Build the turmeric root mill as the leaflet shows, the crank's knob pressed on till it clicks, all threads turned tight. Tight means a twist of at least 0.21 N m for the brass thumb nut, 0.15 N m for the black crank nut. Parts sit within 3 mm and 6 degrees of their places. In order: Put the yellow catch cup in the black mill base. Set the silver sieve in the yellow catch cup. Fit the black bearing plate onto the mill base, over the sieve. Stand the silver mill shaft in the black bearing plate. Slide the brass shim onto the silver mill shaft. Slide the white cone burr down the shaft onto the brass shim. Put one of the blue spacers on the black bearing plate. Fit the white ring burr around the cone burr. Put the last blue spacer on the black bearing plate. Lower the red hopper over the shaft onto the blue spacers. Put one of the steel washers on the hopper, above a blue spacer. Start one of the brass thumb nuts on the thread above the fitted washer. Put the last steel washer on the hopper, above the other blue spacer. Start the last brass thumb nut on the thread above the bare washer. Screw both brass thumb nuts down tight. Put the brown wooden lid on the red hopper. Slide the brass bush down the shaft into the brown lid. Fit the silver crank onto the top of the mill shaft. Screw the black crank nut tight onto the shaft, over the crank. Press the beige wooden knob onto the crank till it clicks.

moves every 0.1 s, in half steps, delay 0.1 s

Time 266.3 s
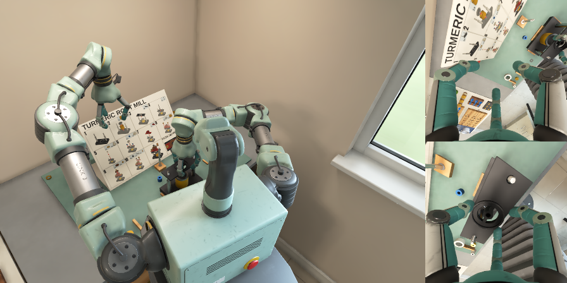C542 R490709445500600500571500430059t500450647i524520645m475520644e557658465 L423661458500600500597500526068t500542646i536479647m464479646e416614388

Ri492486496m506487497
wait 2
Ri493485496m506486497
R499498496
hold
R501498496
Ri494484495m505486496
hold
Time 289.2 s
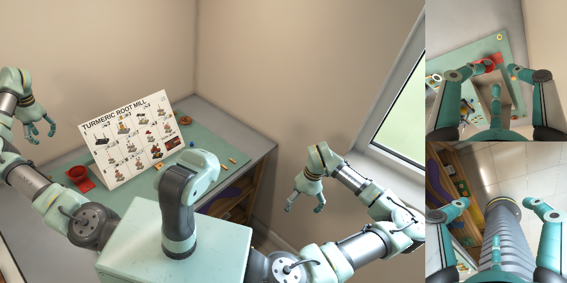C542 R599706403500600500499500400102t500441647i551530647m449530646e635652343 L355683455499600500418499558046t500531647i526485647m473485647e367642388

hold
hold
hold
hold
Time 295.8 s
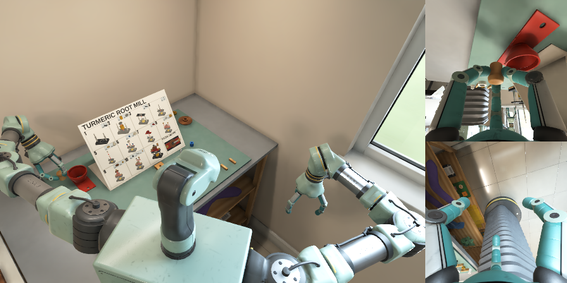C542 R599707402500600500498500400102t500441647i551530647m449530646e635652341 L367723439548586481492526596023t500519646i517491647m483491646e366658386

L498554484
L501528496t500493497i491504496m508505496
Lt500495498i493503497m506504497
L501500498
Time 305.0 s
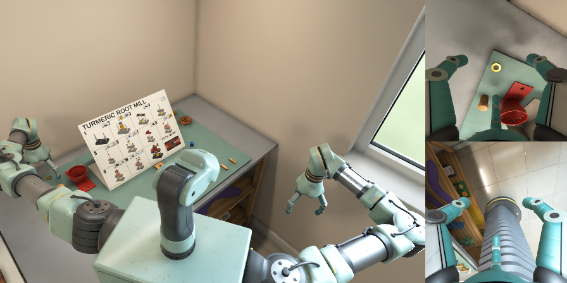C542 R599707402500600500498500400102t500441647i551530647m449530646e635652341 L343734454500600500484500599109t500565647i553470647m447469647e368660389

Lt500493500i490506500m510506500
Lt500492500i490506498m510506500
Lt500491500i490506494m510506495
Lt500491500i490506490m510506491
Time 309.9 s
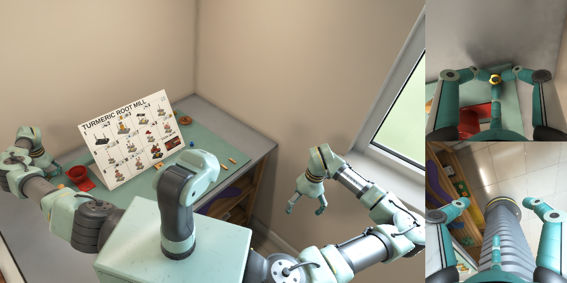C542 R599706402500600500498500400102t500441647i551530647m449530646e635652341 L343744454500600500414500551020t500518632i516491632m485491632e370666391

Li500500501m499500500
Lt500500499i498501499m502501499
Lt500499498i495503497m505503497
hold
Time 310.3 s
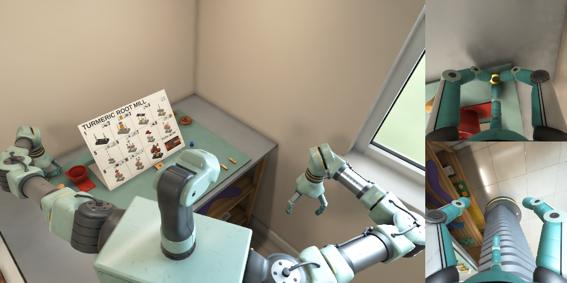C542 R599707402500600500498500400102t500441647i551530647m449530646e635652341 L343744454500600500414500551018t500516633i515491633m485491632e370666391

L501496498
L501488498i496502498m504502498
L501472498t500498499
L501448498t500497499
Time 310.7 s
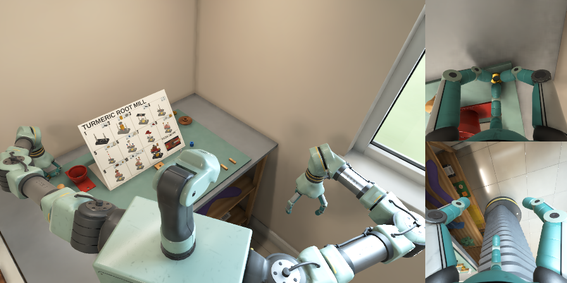C542 R599707402500600500498500400102t500441647i551530647m449530646e635652341 L343744454500600500414500551016t500517632i514492632m487493632e370666391

L501422496
L501392496
L503368495
L510350497
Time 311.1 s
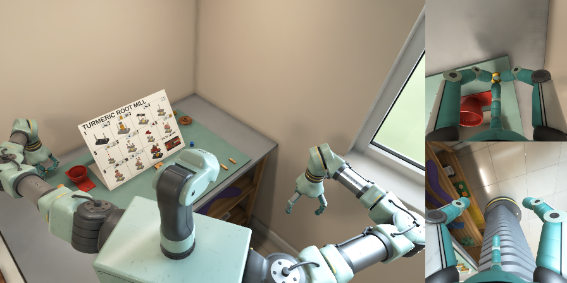C542 R599706402500600500498500400102t500441647i551530647m449530646e635652341 L343733454500600500414500551016t500517632i514492632m487492632e367660389

L518342497
L538344496
L560352493
L591372491
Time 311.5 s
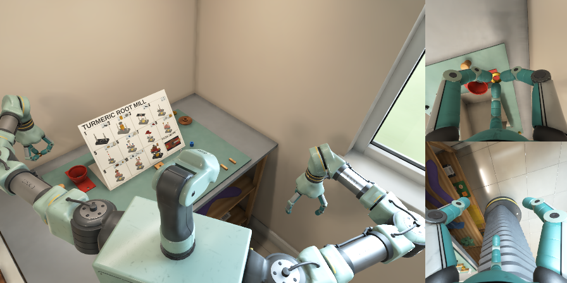C542 R599706402500600500498500400102t500441647i551530647m449530646e635652341 L346706454500600500414499551016t500517632i514492632m487492632e365652386

L616396490
L640426488
L653452488
L659474489
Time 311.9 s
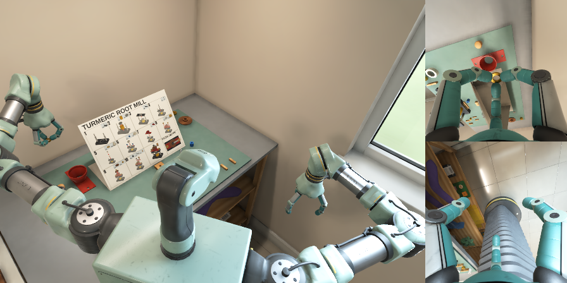C542 R599706402500600500498500400102t500441647i551530647m449530646e635652341 L364687453499600501414499551016t500517632i514492632m487492632e365648385

L663486488
L663494488e529500544
L663494488e535494550
L663494488e544490560
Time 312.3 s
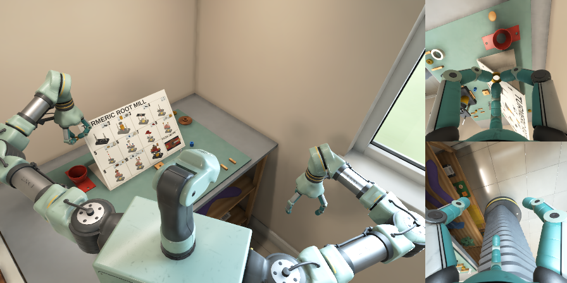C542 R599707402500600500498500400102t500441647i551530647m449530646e635652341 L392683452499600501414499551016t500517632i514492632m487492632e368648390

L663492488e552492566
L663492488e562494574
L661492488e574492579
L661492488e585492582
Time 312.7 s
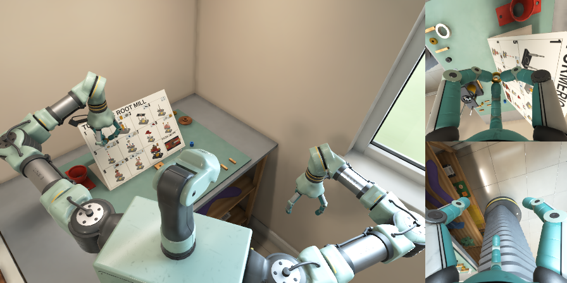C542 R599707402500600500498500400102t500441647i551530647m449530646e635652341 L420683450499600500414499551016t500517632i514492632m487492632e376647401

L660494486e595492581
L660494486
L660494486e612494574
L659492489e619490568
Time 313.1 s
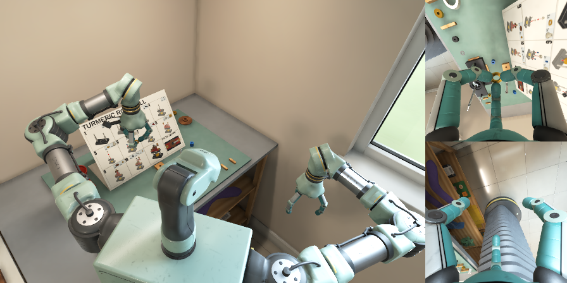C542 R599707402500600500498500400102t500441647i551530647m449530646e635652341 L448682449499600500414499551016t500517632i514492632m487492632e391645415

L653494490e627492562
L636496489t500497497i497503497m503503497
L614500491
L581502492
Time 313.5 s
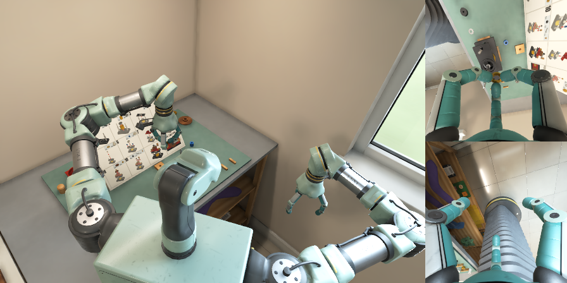C542 R599707402500600500498500400102t500441647i551530647m449530646e635652341 L476681448499600500414499551016t500517632i514492632m487492632e413643426

L552504494
L524502495
L508500498
hold
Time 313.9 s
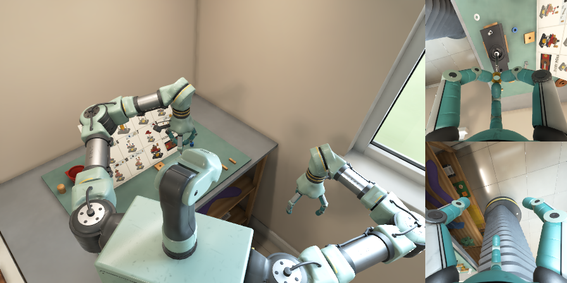C542 R599707402500600500498500400102t500441647i551530647m449530646e635652341 L488682447499600500414499551016t500517632i514493632m487493632e423644430

hold
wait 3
L493500498
hold
hold
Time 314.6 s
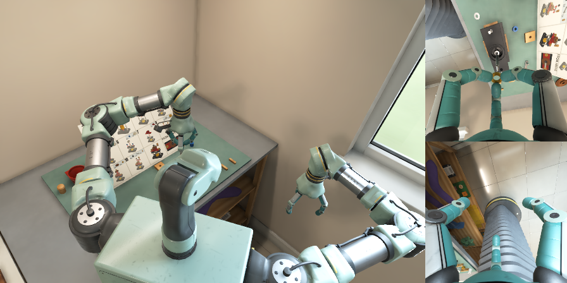C542 R599707402500600500498500400102t500441647i551530647m449530646e635652341 L488682447499600500414499551016t500517632i514493632m487493632e423644430

hold
hold
L498508501
L501520502
L499526502
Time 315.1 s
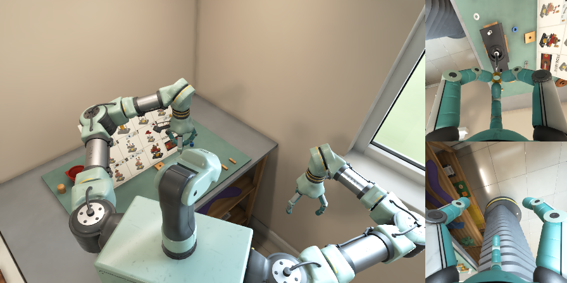C542 R599707402500600500498500400102t500441647i551530647m449530646e635652341 L487683447499600500414499551016t500517632i514493632m487493632e423645429

L500526500499500498500
L498526501
L498530499
L498542499
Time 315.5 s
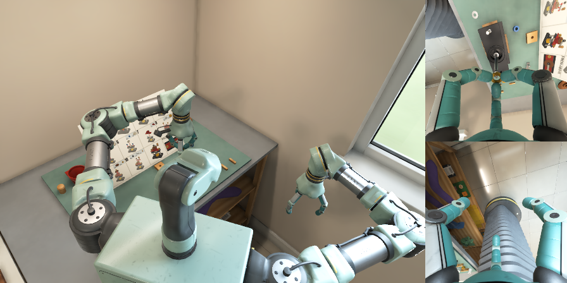C542 R599707402500600500498500400102t500441647i551530647m449530646e635652341 L488689448500600500414500551016t500517632i514493632m487493632e422648430

L499554498
L499562498
L499564498
L497564497
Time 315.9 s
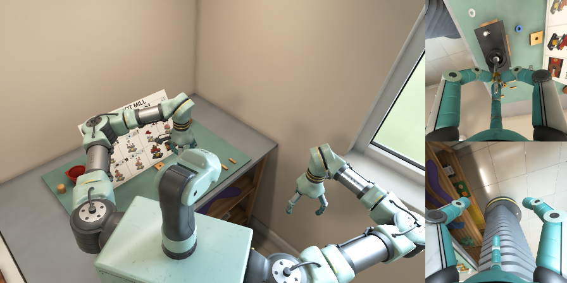C542 R599707402500600500498500400102t500441647i551530647m449530646e635652341 L488698448500600500414500551016t500517632i514493632m487493632e422655429

L497558497
L497546497
L498530499
L498516499
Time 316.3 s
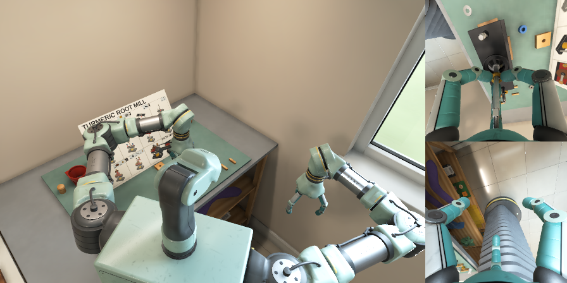C542 R599707402500600500498500400102t500441647i551530647m449530646e635652341 L488708448500600500414500551016t500517632i514493632m487493632e421662429

hold
hold
Lt500497498i498503499m502502499
Lt500499500i499501500m501501500
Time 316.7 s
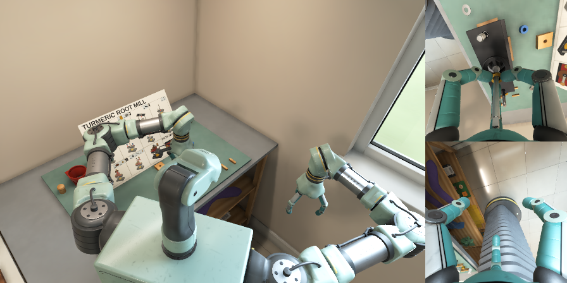C542 R599707402500600500498500400102t500441647i551530647m449530646e635652341 L488710448500600500414500551016t500517632i514493631m487493631e421663428

Lt500501500i501500500m499500500
Lt500503500i502499500m498499500
Lt500504500i503498500m497498500
Lt500506500i506496500m494496500
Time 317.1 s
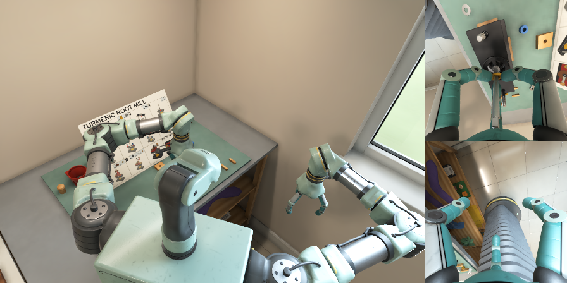C542 R599707402500600500498500400102t500441647i551530647m449530646e635652341 L488710448500600500414500551019t500519632i515492631m486492632e421663428

Lt500505501i506496501m494496501
Lm495497501
hold
Lt500501500m498499500
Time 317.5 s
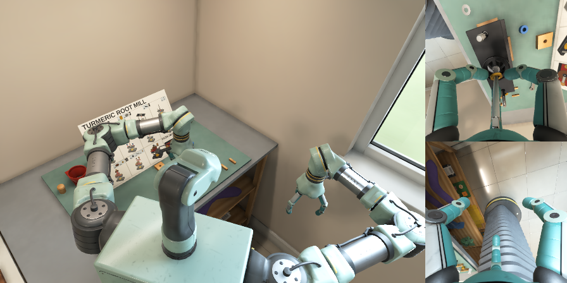C542 R599707402500600500498500400102t500441647i551530647m449530646e635652341 L488710448500600500414500551033t500525633i521488632m479488632e421663428

L498496499
L496484499
L488472501
L460468507
L427474512
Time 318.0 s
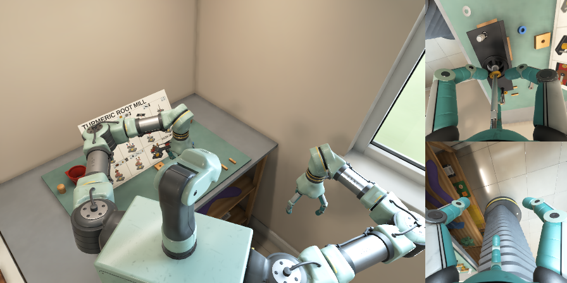C542 R599707402500600500498500400102t500441647i551530647m449530646e635652341 L487707448500600500414500551034t500525632i521488632m478488632e420662428

L389488512
L370500503
L374506488
L393506474
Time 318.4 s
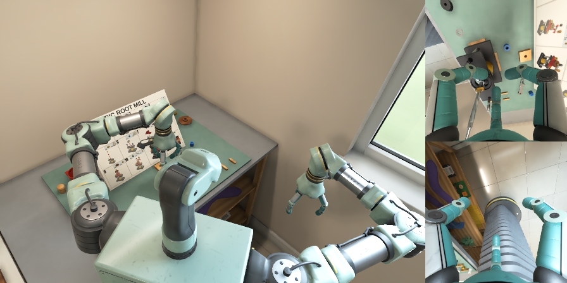C542 R599707402500600500498500400102t500441647i551530647m449530646e635652341 L468706450500600500414500551034t500525632i521488632m478488632e407659424

L423502472
L450500477501500502500
L475500486
L490498493
